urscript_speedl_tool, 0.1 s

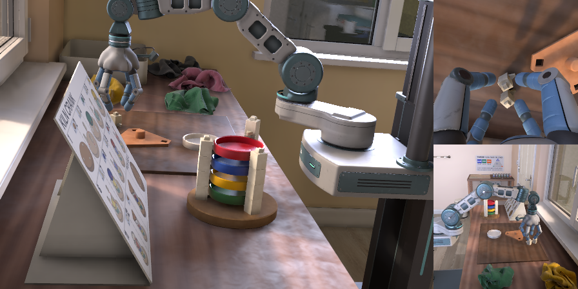R -239 434 1637, 0 100 0, -43 0 -90, 52, tips 0 -35 158, 35 0 157, 0 35 157, -35 0 158. Camera 509, 3 31 95, 100 -9 0

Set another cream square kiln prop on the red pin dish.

speedl(in_tool([-0.001, -0.002, 0.042, 0.00, 0.01, 0.08]), a=5)
rq_move(184)
set_thumb([0.000, 0.069, 0.000])
set_index([-0.055, 0.000, 0.000])
set_middle([0.000, -0.056, 0.001])
set_ring([0.062, 0.000, 0.001])
